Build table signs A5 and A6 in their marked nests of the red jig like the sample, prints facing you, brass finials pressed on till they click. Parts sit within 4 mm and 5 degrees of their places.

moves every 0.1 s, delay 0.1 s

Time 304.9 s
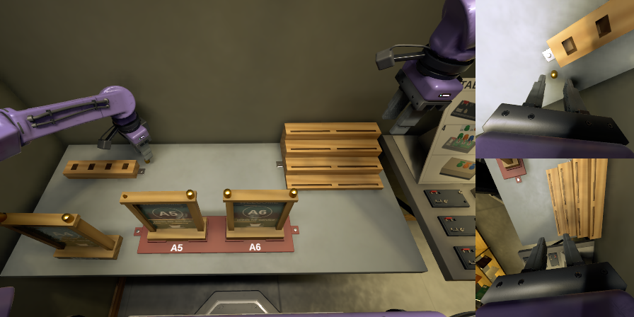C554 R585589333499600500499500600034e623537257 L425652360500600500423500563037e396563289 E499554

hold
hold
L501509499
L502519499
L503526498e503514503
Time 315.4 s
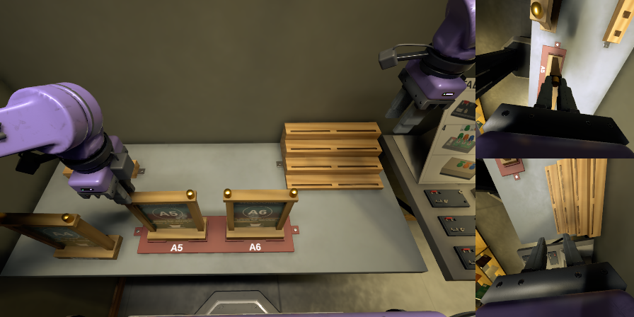C554 R587589333500600500499500600034e623537257 L445605299500600500499500600015e374549254 E499554

hold
hold
hold
L500501500
L500503500
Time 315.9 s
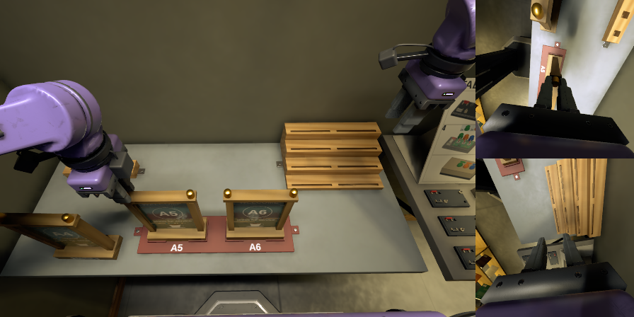C554 R587589333500600500499500600034e623537257 L445604299500600500499500600015e374549254 E499554

hold
L500503500500500499519
hold
hold
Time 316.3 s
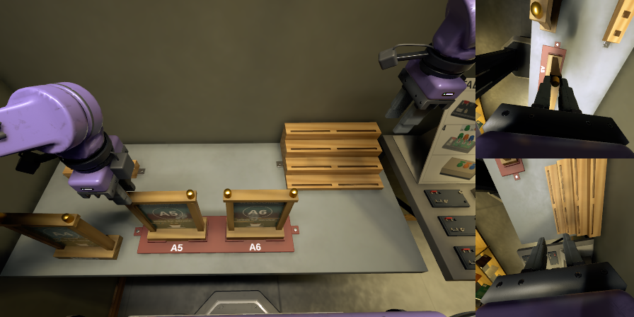C554 R587589333500600500499500600034e623537257 L445605299500600500499500600033e374549254 E499554

L500500499500500500500
hold
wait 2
L497488502
L491477505500500500507
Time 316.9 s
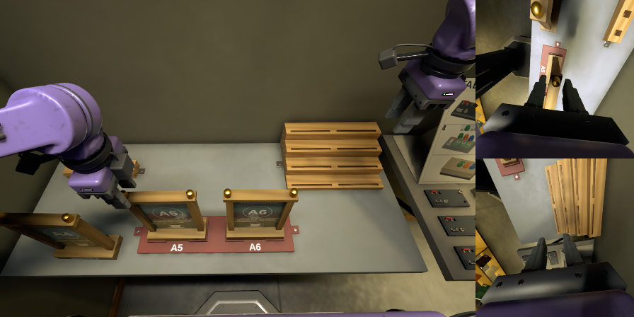C554 R587589333500600500499500600034e623537257 L445605299500600500499500600034e374549254 E499554

L476472515
L461476524500500500506
L448483532e491518487
L441487536500500500507
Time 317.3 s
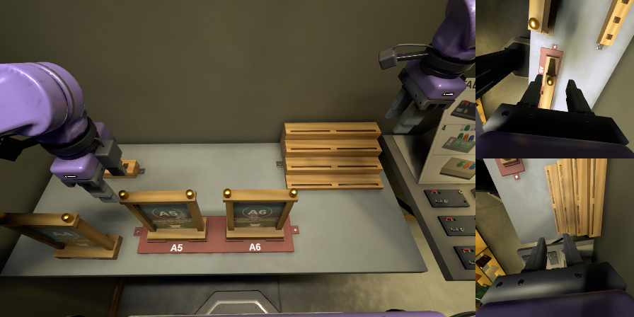C554 R587589333500600500499500600034e623537257 L440598302500600500499500600047e373550251 E499554

L438489538
L437490538500500501506
L438490538
L438490538500500501506
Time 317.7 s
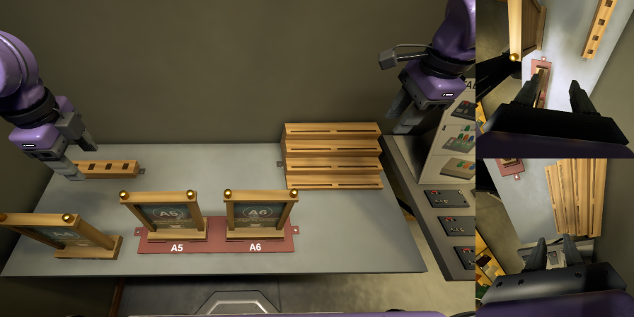C554 R587589333500600500499500600034e623537257 L423594313501600500499500600060e371555248 E499554

L438490537
L440490536500500501504
L448491531
L458493525
